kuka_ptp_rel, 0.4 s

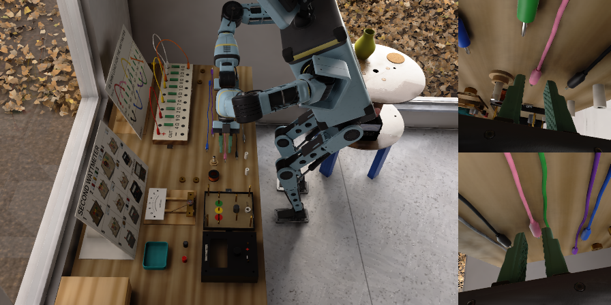R joints 122 -1 -119 93 -87 99 3, 418 -76 31, 1 -62 -79, 100 1 0, 19. L joints 129 36 -131 118 -105 94 -6, 416 318 30, 0 63 -78, -100 -1 0, 24. Torso joints 373. Base. Camera 458 1596 1420, -3 -67 -74, -100 0 4

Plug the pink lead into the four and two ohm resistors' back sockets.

R: PTP_REL {A1 -0.89, A2 0.51, A3 -1.00, A4 0.07, A5 -1.11, A6 -0.94, A7 0.05}
L: PTP_REL {A1 -1.35, A2 0.49, A3 -0.25, A4 -0.93, A5 -1.55, A6 -0.56, A7 -0.42}
SET_torso({t1 -0.8})
